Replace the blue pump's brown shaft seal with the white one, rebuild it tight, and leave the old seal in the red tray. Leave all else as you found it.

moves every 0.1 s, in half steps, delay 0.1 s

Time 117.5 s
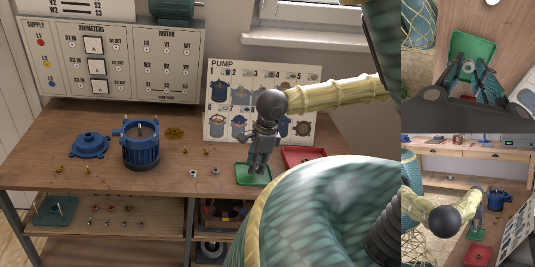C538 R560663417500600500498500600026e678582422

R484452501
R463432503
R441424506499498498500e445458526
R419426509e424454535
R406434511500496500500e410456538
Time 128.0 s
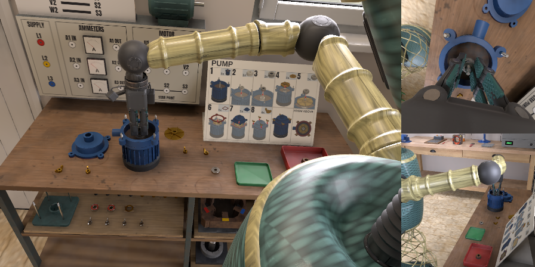C538 R466641428500600500489500599021e584565439

hold
R500504500500500500519
hold
hold
hold
R499484498
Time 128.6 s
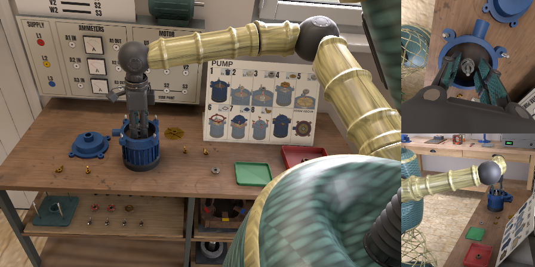C538 R466641428500600500489500599040e584566439

R499462498
R505436507
R515418521500502500500
R532422546500504500500
R549448575500506500500
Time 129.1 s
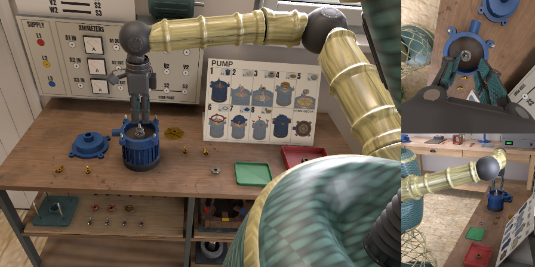C538 R468627431500600500490500599040e587560437

R560484590499506498500
R563522595499506498500
R557552587500506500540e552542515
R551576574500506500540
R540594562502504499540
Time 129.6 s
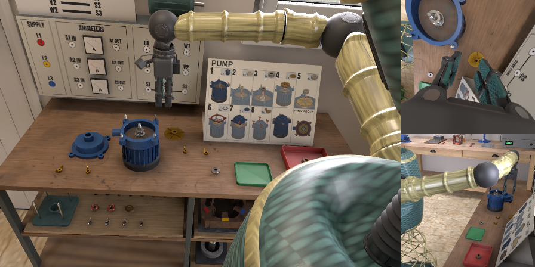C538 R483630455500600499495501600047e602562439

R530606547502502499532
R523612533
R516612520501502502500
R508596512
R503570505
